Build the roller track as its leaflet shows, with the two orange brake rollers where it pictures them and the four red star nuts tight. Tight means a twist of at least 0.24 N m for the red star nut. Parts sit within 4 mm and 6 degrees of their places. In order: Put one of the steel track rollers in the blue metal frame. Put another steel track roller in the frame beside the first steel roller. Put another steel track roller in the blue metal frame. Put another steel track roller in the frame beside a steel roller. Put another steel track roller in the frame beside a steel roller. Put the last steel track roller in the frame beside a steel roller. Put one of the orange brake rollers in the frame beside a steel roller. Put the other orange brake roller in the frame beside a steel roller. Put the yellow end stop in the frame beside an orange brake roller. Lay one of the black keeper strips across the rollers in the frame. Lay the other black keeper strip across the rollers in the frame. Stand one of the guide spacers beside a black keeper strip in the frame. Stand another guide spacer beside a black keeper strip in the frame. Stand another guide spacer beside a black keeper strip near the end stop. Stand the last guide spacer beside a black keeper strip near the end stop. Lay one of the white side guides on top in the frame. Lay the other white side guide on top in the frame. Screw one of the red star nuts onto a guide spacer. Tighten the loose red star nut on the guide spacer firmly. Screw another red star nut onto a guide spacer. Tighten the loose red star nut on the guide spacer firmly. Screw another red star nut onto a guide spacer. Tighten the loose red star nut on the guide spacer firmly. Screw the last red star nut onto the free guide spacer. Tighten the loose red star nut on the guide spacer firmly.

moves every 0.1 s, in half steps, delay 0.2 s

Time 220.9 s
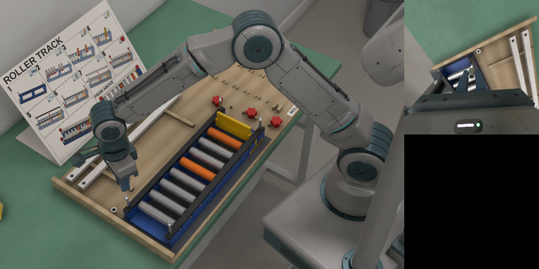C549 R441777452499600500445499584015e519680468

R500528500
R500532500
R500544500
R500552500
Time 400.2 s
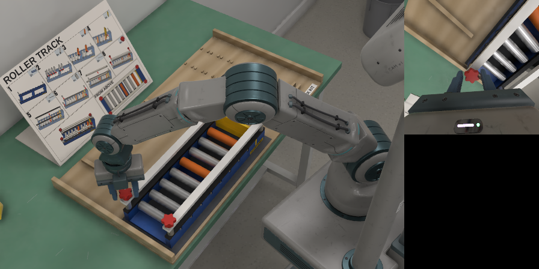C549 R441787452499600501599501514041e515683434

R500500500499378498500
R501500502500378500500
R501498502500380500500
R500498500500380500500
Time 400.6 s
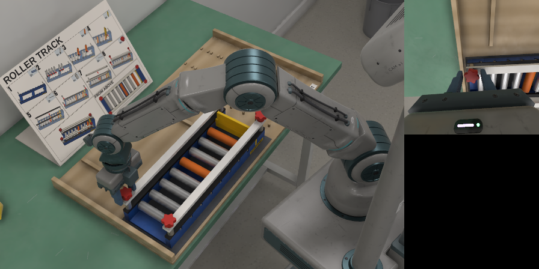C549 R441787452500600500556500583041e515682441

R500500500500380500500
R500500500500378500500
R501500502500378500500e500500533
R500500500500380500500
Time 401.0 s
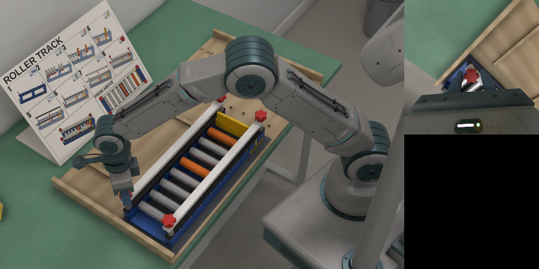C549 R441787452499600501466499594041e516681449

R500500500500380500500
R500500500499380498500
R501500502500378500500
R500500500500378500500
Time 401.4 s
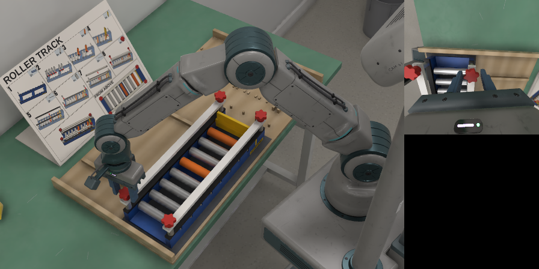C549 R441787452499600501407499538041e516681456

R502500499500378500500
R500500500500380500500
R500500500500380500500e500508533
R500498500500380500500
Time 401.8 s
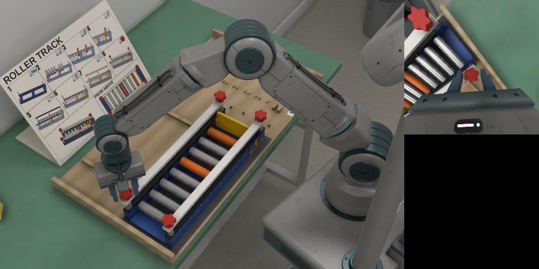C549 R441787452499600501410500456041e515683464

R502500499500404500500
R501500502500448500500
R500500500
hold
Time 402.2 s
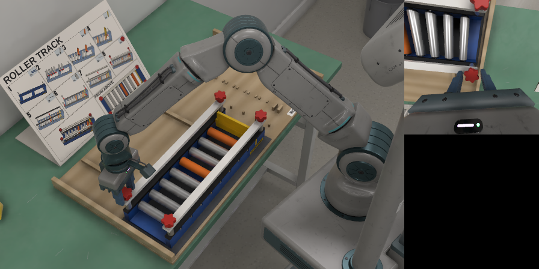C549 R441787452499600501462501408041e515684470

hold
R501500502500500500460
hold
hold
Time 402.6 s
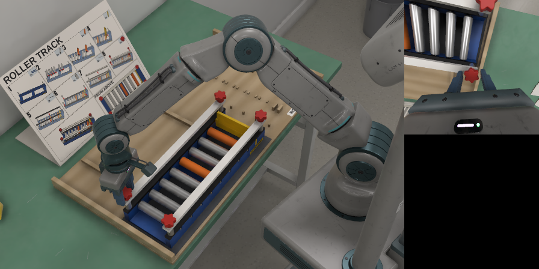C549 R441787452499600501464501407036e515685471

hold
R500500500500508500500
R500500500500548500500
R500500500500590500500
R500500500500616500500
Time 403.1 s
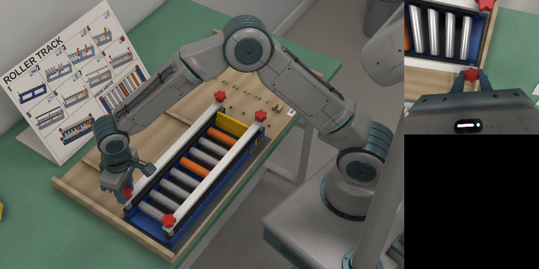C549 R441787452499600501461501408031e515685471

R500500500498620501500
R500500500500622500500
R500500500500622500500
R500500500500622500500e503492458
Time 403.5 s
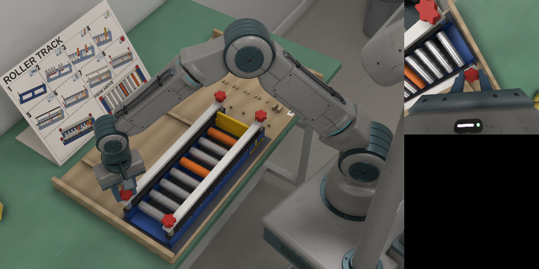C549 R441787452500600501407500462031e515683465

R500500500500620500500
R500500500500620500500
R500500500500622500500
R500500500500622500500
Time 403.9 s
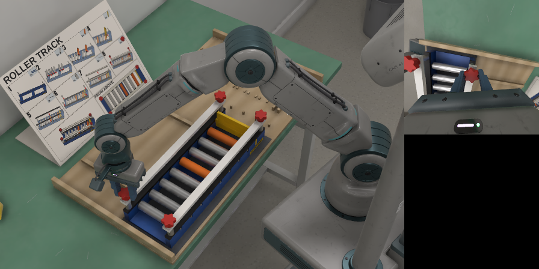C549 R441787452500600500410500544031e516681457

R498500501500620500500
R498500501500620500500
R498500501500622500500
R498500501500622500500e499504456
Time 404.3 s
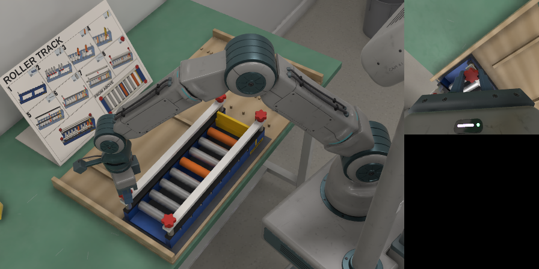C549 R442787452499600500472500596031e516681450

R498500501500622500500
R498500501500620500500
R498500501500620500500
R498500501500622500500
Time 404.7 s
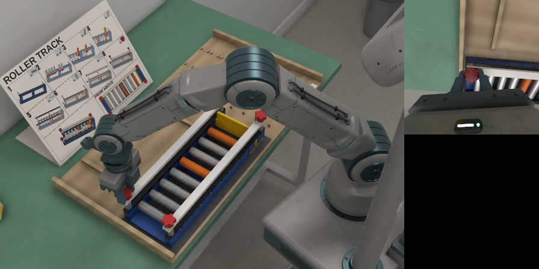C549 R442787452499600500553500585031e516681442

R498500501500622500500
R498500501500622500500
R500500503500620500500
R500500503500620500500
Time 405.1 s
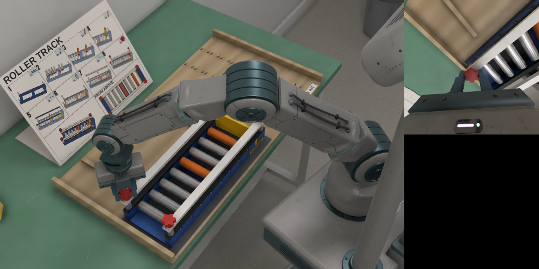C549 R441787451499600500596501527031e515683435

R500500503500622500500
R501500502500622500500e496522455
R501500502500622500500
R501500502500620500500
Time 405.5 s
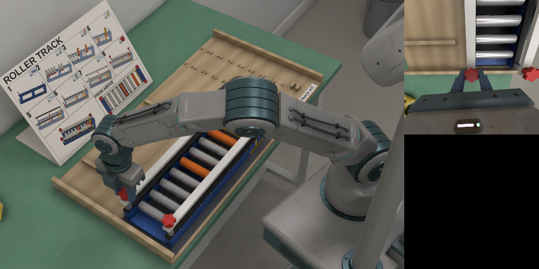C549 R441787451499600500579501438031e515686428

R501500502500620500500
R501500502499622498500
R501500502499614498500
R501500502500574500500
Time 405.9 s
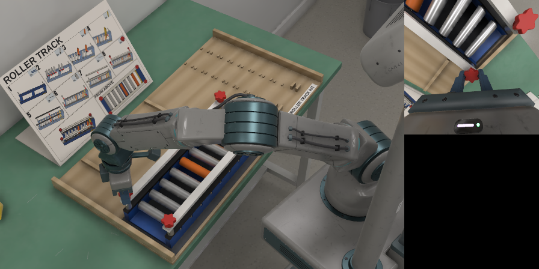C549 R441787452499600500507501400031e514690419

R501500502500532500500
hold
hold
hold
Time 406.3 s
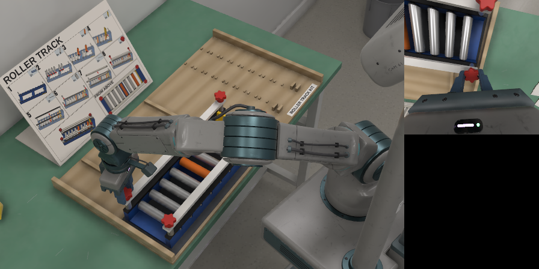C549 R441787452499600501464500407031e514693415

hold
R500500500500498500514
R500500500500498500510
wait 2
R502500499500476500500
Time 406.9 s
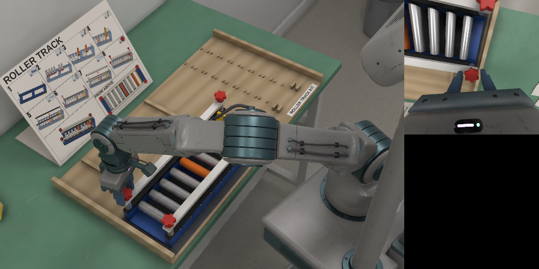C549 R441787452499600501464500407041e514693415

R503500500500432500500
R501500502499394498500e502480529
R500498503500380500500
R500500500500378500500
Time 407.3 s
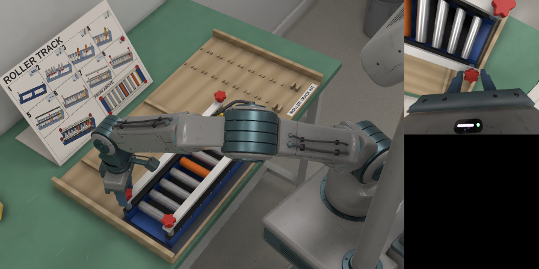C549 R441787452499600501493500400041e514692417

R500498500500380500500
R500500500500380500500
R500500500500378500500
R502500499499378498500
